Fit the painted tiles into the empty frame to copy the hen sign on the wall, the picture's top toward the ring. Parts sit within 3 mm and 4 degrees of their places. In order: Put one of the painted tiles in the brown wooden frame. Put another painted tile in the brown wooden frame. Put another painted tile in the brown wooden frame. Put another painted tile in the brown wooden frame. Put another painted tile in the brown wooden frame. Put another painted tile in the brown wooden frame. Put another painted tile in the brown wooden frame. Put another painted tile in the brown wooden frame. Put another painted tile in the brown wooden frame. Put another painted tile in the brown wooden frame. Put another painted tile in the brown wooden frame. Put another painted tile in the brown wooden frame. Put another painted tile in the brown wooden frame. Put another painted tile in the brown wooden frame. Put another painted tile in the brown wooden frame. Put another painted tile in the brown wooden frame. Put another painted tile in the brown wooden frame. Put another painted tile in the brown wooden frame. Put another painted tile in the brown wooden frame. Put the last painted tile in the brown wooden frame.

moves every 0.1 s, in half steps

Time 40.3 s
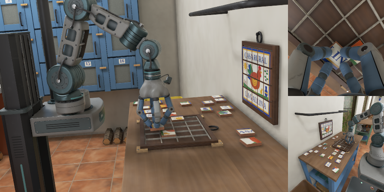C513 R503591522500600501507501400029t500476658i524500657m500524658r476500658e445485536

R480504456499510502500
R490502476497506500500
hold
hold
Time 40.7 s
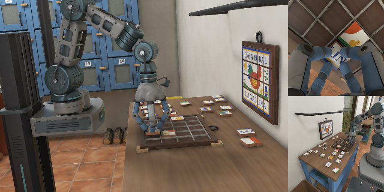C513 R500591515500600500502500400029t500476658i524500657m500524658r476500658e444485534

R500500500500500500500
hold
hold
R500502500
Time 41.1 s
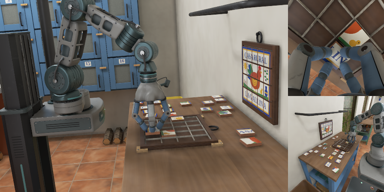C513 R500592515500600500502500400029t500476658i524500657m500524658r476500658e444485534

R500506503
R500508503
R502510501
R500510500
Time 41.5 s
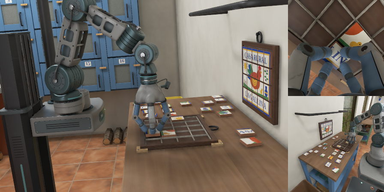C513 R500594515500600500502500400029t500476658i524500657m500524658r476500658e445485534

R500510500
R500508500
R500508500
R500508500
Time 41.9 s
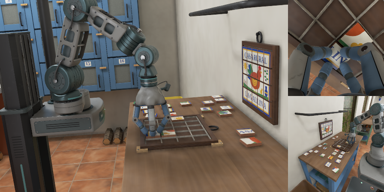C513 R500596515500600500502500400029t500476658i524500657m500524658r476500658e446486533

R500504500
R500500500
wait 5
Ri482500491m500480490
R500498500t500508496i488500494m500486493r514500493
R500496500t500499499i499500498m500498498r501500498
R500496500t500492500i507500500m500507500r493500500
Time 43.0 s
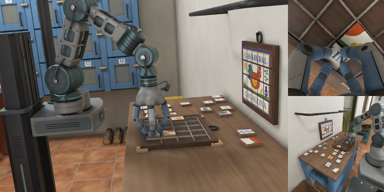C513 R500595515500600500502500400030t500476657i524500657m500524658r476500657e446486533

R500494503t500491500i509500500m500509500r491500500
R501490508i508500501
R505486528m500504500r496500500
R510484551m500501500r499500500
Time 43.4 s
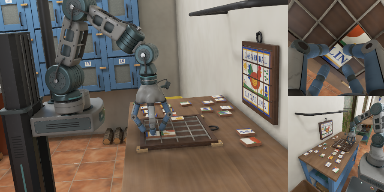C513 R501593518500600500502500400047t500467657i532500657m500533658r467500657e445485535

R515484582
R520484603500498500500t500501500
R523490620
R524494628502498501500
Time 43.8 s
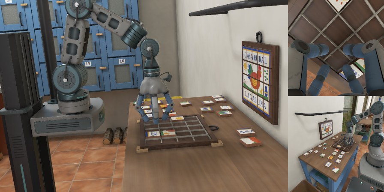C513 R504590535500600499503499400046t500467657i533500657m500533658r467500657e446483542

R522498631502496501500
R523500632
R523500632500496500500
R524500631500496500500
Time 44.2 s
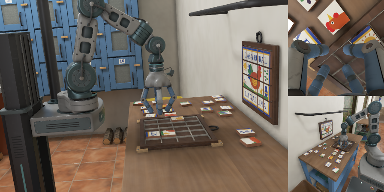C513 R510590567500600499505499400046t500468657i533500657m500533658r467500657e453483551

R523500630501496498500
R523500630503496500500e546514553
R523500630e549516559
R522504624e549518565
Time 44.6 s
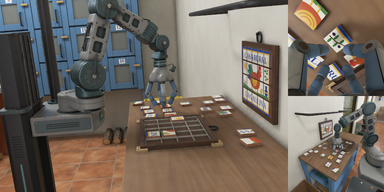C513 R515590595500600500507500400046t500468657i533500657m500533658r467500657e464485563

R521514611500498500500e545518564
R516522590
R512526563501498498500
R508528537
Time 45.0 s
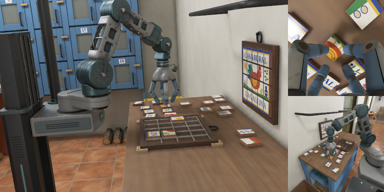C513 R518594615499600499508499400046t500468657i533500657m500533658r467500657e473489576

R503524517
R499518504
hold
hold
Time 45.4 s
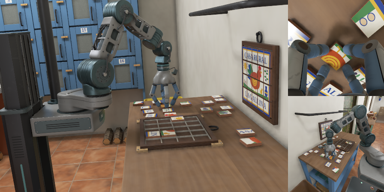C513 R519598617500600500508500400046t500468657i533500657m500533658r467500657e475491578

R501500498
hold
Rt500505500i494500500m500494500r506500500
Rt500511500i488500500m500488500r512500500
Rt500504500i497500500m500497500r503500500
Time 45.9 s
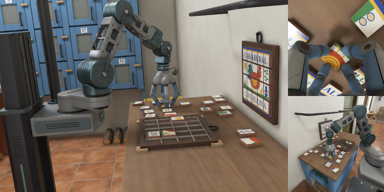C513 R519598616500600500508500400037t500473657i528500658m500528658r472500658e475491578

Rt500504498i493500497m500492497r508500497
Rt500506498i490500496m500489496r511500496
R500500500t500507498i489500496m500488496r512500496
R500498500t500508498i488500496m500488496r512500496
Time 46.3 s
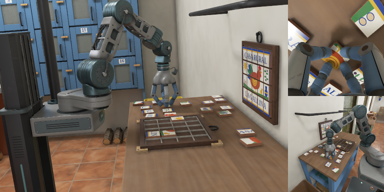C513 R519598616500600500508500400030t500476657i525500657m500524657r476500657e475491578

R500494500t500508497i487500495m500487495r513500495
R500488500500498500500t500509496i486500494m500485494r514500494
R499482494500492500500t500510496i485500493m500484493r515500493
R500476486500482500500t500511495i484500492m500483492r517500492
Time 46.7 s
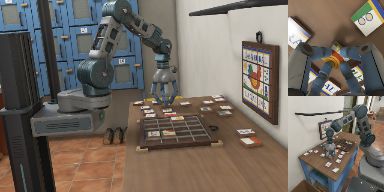C513 R519595616500600500513500401030t500476657i524500657m500524658r476500657e474490577

R499474470500464500500t500512495i482500492m500482491r518500491
R498476454500446500500
R495482438500430500500
R496488423500416500500
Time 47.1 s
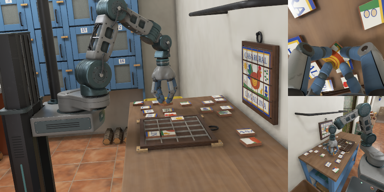C513 R518590605501600500554500416030t500476657i524500657m500524658r476500657e469487570

R495494410500410500500
R494498405499408502500
R494500402499408502500
R495500400500406500500
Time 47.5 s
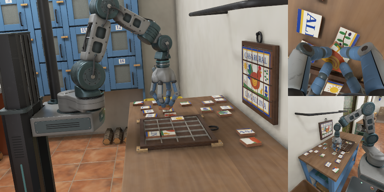C513 R517590585500600501595500468030t500476657i524500657m500524658r476500657e463485560

R495500400500406500500
R495500400498408499500
R494500402497408500500
R495500400497406500500
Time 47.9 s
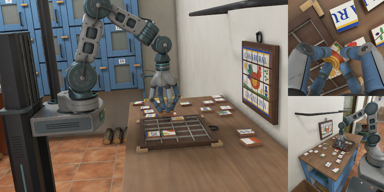C513 R516590563500600500593500536030t500476657i524500657m500524658r476500657e458484551

R495500400500406500500
R494500402500406500500e482508463
R494500405498408499500e486510465
R496500413498410499500e489508470
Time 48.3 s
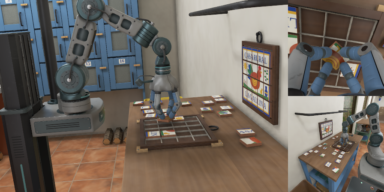C513 R514590542500600501550499587030t500476657i524500657m500524658r476500657e454486543

R496500426498416499500
R497502439498426499500
R497504456498446499500
R498506472497464500500
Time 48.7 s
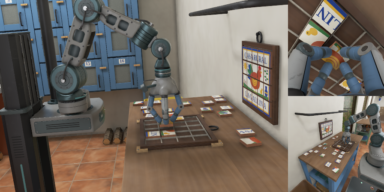C513 R514591530500600501504499600030t500476657i524500657m500524658r476500657e453487538

R500504486497482500500
R501502496500494500500
hold
R500500500
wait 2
R500502500
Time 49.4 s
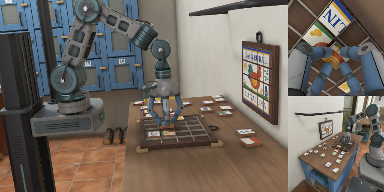C513 R514591529500600500498500600030t500476657i524500657m500524658r476500657e454487538

R500506500
R499510502
R499510502
R500510500
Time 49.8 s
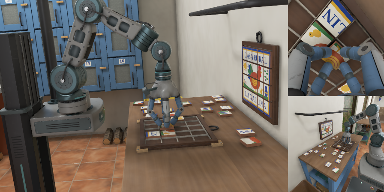C513 R514593529500600500499500600030t500476657i524500657m500524658r476500657e455488538

R500510500
R500510500
R500510500
R500508500
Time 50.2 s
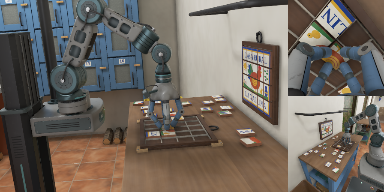C513 R514596529500600500499500600030t500476657i524500657m500524658r476500657e456488537

hold
R500500500
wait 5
Rt500511495i484500492m500483492r516500492
R500498500t500504498i492500496m500492496r508500496
R500496500t500495500i503500499m500503499r497500499
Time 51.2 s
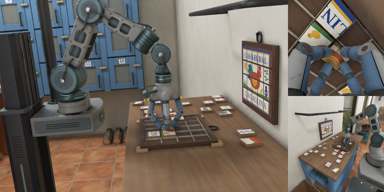C513 R514595529500600500499500600030t500476657i524500657m500524657r476500657e456488537

R500496500t500492500i508500500m500508500r492500500
R500494503t500491501i509500501m500509501r491500501
R499490509t500495501m500507501
R499486529500498500500t500499500i502500500m500503500r497500500
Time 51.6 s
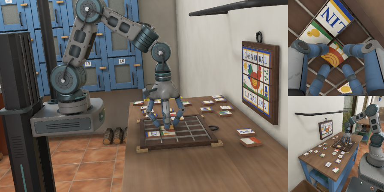C513 R514594531500600500498500600046t500467658i533500657m500532658r468500658e455488538

R497484552
R496482581
R496484605
R496490623500498500500
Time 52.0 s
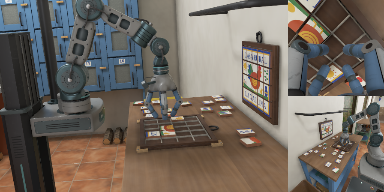C513 R513590546500600500498500600046t500468657i532500657m500533657r467500657e453485544

R496496630
R495498631500498500500
R493498633502496501500
R493500633502496501500
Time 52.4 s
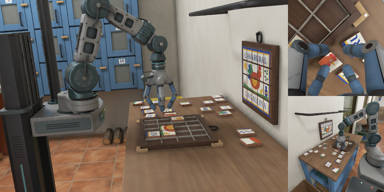C513 R512590578500600500496500600046t500468657i532500657m500533657r467500657e456484553

R493500633502496501500
R495500634
R496500633500498500500e535514562
R495502631500496500500e535518567
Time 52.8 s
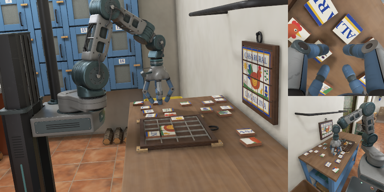C513 R511590606500600499494501600046t500468657i532500657m500533657r467500657e463486565

R493504630e532518572
R494512626e534520576
R495522614e531522574
R496528591503498500500e525522562
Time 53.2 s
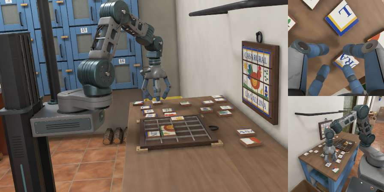C513 R509593632500600499493501600046t500468657i532500657m500533657r467500657e471490582

R498528565e519522548
R499524536
R501516516
R502508504
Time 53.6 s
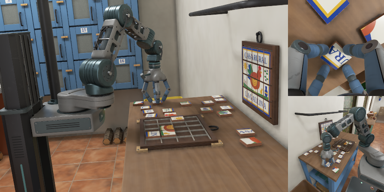C513 R509598639500600500492500600046t500468657i532500657m500533657r467500657e474494589

hold
hold
hold
Rt500512500i489500500m500488500r511500500
hold
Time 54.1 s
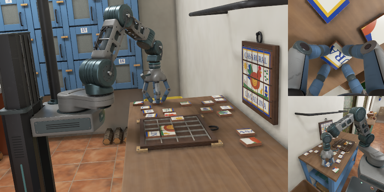C513 R509598639500600500492500600035t500473658i527500657m500528658r472500657e474494589

Rt500505500i496500500m500495500r505500500
Rt500505498i492500497m500492497r508500497
Rt500509495i486500493m500486493r513500494
Rt500512494i481500491m500481491r517500492
hold
R500500500
R500496500
R500492500
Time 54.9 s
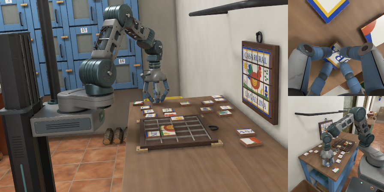C513 R509597639500600500492500600030t500476657i525500657m500525658r476500657e474494589

R502486494
R504478483
R511476461
R517474436
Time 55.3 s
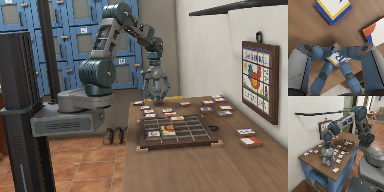C513 R510593635500600500492500600030t500476657i525500657m500525658r476500657e472492585

R522478410
R528484389500502500500
R533492378
R535496372499502502500
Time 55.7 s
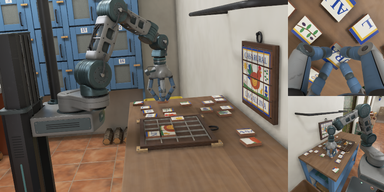C513 R516590613500600501493499600030t500476657i525500657m500525658r476500657e469488572

R533498371
R533500371498502499500
R533500371498504499500
R534500374
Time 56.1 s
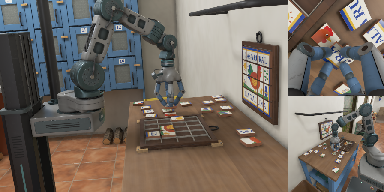C513 R523590585500600500494500600030t500476657i525500657m500525658r476500657e467487560

R534500374e501510451
R535500372500504500500e506514450
R533498371e512514452
R535500372e514514453
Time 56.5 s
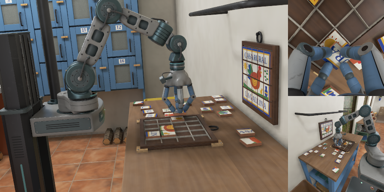C513 R531590558500600501496499600030t500476657i525500657m500525658r476500657e468490549

R534500374498502499500e518518454
R533500371
R532502380498502499500
R528504392
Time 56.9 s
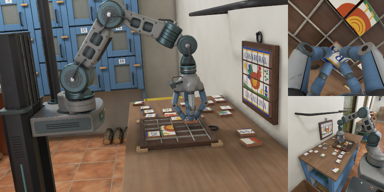C513 R537590531500600501497499600030t500476657i525500657m500525658r476500657e473494539

R523504413498502499500
R517504438
R510504465
R505504486
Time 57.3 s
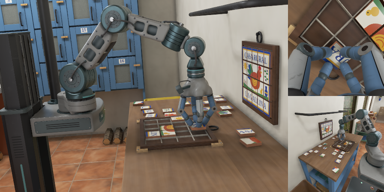C513 R541591516500600501498499600030t500476657i525500657m500525658r476500657e477498533

R502500497
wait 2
R500500500
hold
R500502500
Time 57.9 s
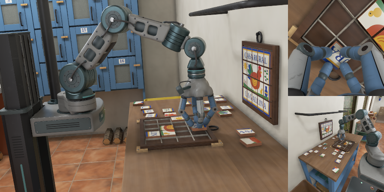C513 R541591516500600500498500600030t500476657i525500657m500525658r476500657e477498533

R500506500
R501510498
R501512498
R500510500
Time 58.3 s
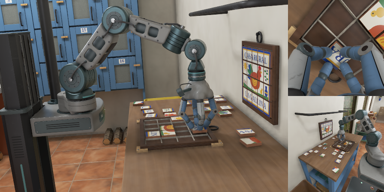C513 R542594516500600500498500600030t500476657i525500657m500525658r476500657e478499533

R499510502
R500510500
R500510500
R500508500
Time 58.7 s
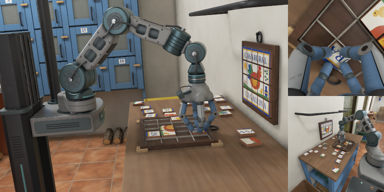C513 R542596516500600500498500600030t500476657i525500657m500525658r476500657e479499533

hold
R500500500
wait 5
Rt500511495i482500492m500482491r516500492
R500498500t500505497i490500495m500490495r509500496
R500496500t500496499i501500498m500501498r498500499
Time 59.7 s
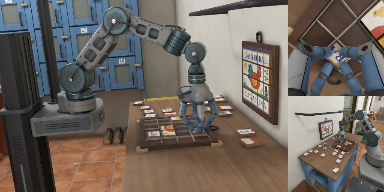C513 R542596516500600500498500600030t500476657i525500657m500525658r476500657e479499532

R500496500t500492500i507500500m500507500r492500500
R500494503t500491501i508500501m500508500r491500501
R501490508m500507501
R506486526
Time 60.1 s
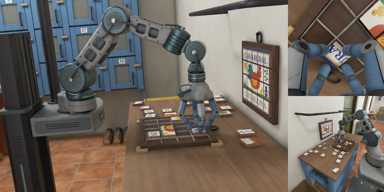C513 R542594516500600500498500600045t500468657i531500657m500532657r468500657e478499533

R512482548i501500500r499500500
R521482577500498500500
R528486599
R533490612500498500500
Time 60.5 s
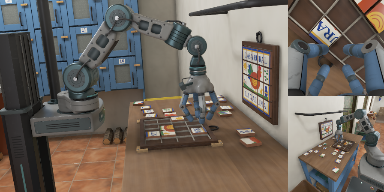C513 R546591531500600500497500600047t500467657i532500657m500533657r467500657e480497540

R534494620500498500500
R534498625500496500500
R534500625
R536500624500496500500
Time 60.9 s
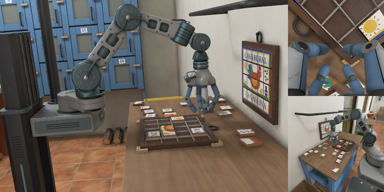C513 R553590558500600500496500600047t500467657i532500657m500533657r468500657e487497553

R535500626502496501500e537518561
R534500625502496501500e537524561
R533502622500496500500
R535502623
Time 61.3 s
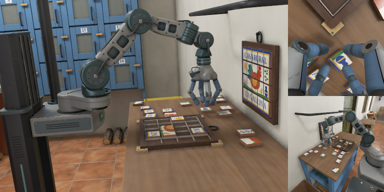C513 R561590584499600500493500600047t500467657i532500657m500533657r467500657e495502567

R535504623501498498500
R532512617501496498500
R528522606
R523528585
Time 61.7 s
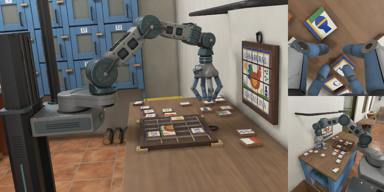C513 R568593609499600500491500600047t500467657i532500657m500533657r467500657e504508583

R519528560
R511522533
R505516513
R500508503
